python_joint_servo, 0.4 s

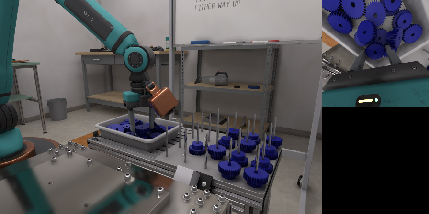R joints -3 15 116 0 49 52, 701 36 54, 0 0 -100, 76 65 0, 58. Camera 960 -615 300, -27 93 -25, 96 28 -1
arm.servo_j([-0.055, 0.260, 2.032, 0.004, 0.849, 0.913])
arm.gripper.move(0.058)

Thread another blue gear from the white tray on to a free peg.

arm.servo_j([-0.056, 0.260, 2.031, 0.004, 0.851, 0.915])
arm.gripper.move(0.042)
